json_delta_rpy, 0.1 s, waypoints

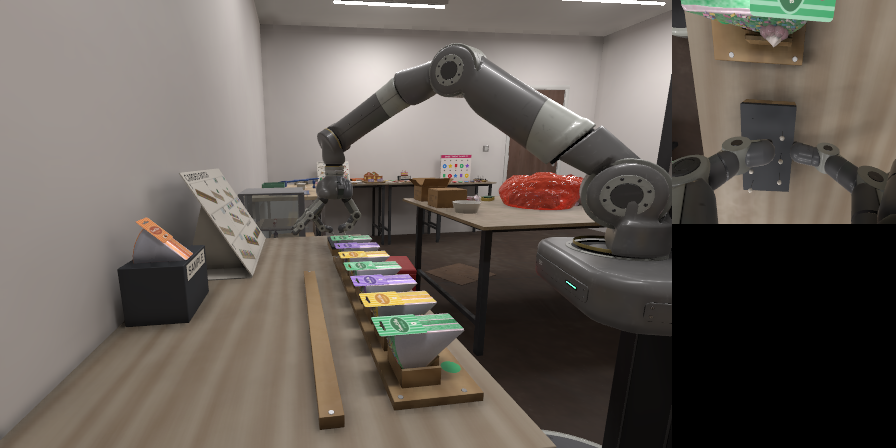R 648 -323 848, 0 1 -100, 95 32 0, 14, tips 0 -21 158, 30 124 157, 0 16 160, -30 124 157. Base. Camera 453 682 1071, 18 -96 -19, -98 -18 -1

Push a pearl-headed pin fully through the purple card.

{"arm": {"position": {"x": 0.1, "y": -2.2, "z": -5.2}, "rotation": {"roll": -0.3, "pitch": -0.4, "yaw": -0.1}, "grip": 0.08, "thumb": {"thumb_x": 0.0, "thumb_y": 1.2, "thumb_z": -0.8}, "index": {"index_x": 0.0, "index_y": 0.0, "index_z": -1.0}, "middle": {"middle_x": 0.0, "middle_y": 1.0, "middle_z": 0.0}, "ring": {"ring_x": 0.0, "ring_y": 0.0, "ring_z": -1.0}}, "base": {"forward": 0.9, "left": 0.0, "turn_left": 0.0}}
